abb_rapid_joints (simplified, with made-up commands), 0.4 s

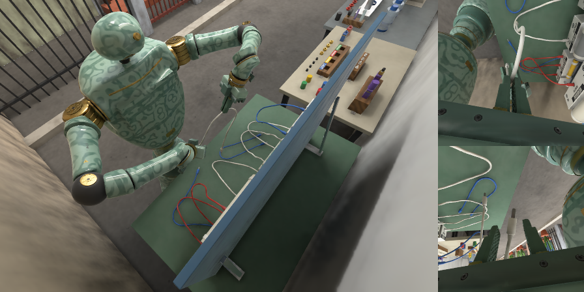R joints 103 28 -116 113 135 -42 136, 337 17 1055, -27 59 -76, -91 -41 0, 40. L joints 103 51 -80 111 154 -104 166, 385 150 1224, -15 -41 -90, 94 -35 1, 5. Torso joints 414. Base. Camera 749 -261 1859, -37 36 -86, 76 64 -6
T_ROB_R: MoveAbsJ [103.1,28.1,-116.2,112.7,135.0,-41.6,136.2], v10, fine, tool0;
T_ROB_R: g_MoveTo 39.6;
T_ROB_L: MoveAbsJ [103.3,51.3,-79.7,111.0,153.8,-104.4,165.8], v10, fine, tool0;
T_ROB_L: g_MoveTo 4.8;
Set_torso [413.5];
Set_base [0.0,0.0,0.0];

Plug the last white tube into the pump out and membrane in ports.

T_ROB_R: MoveAbsJ [103.3,28.1,-115.9,112.6,135.5,-42.0,136.3], v10, fine, tool0;
T_ROB_R: g_MoveTo 0.0;
T_ROB_L: g_MoveTo 0.0;
Set_base [0.1,-0.2,0.0];
